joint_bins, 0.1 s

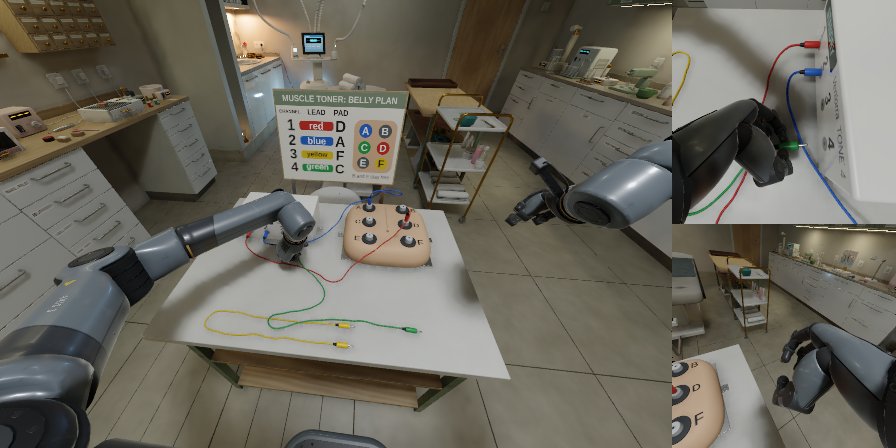R joints 93 107 -92 113 -112 52 -83, 577 -363 257, 38 27 -89, 64 -76 4, 9, tips 17 28 108, 26 64 108, 6 43 75, -13 40 66. L joints 53 50 -57 85 -129 85 -10, 620 183 30, 56 -28 -78, 34 -78 52, 0, tips 17 -35 108, 25 -56 109, 6 -45 64, -14 -42 56. Torso joints 573. Base. Head 6 42. Camera 134 8 594, 74 8 -67, 10 -99 0

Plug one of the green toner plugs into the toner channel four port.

128 128 128 128 128 128 128 25 128 128 128 128 128 128 128 128 128 128 128 128 128 127 128 126 128 127 127 0 128 128 128 128 128 128 128 128 128 128 128 128 128 128 128 128 128 128
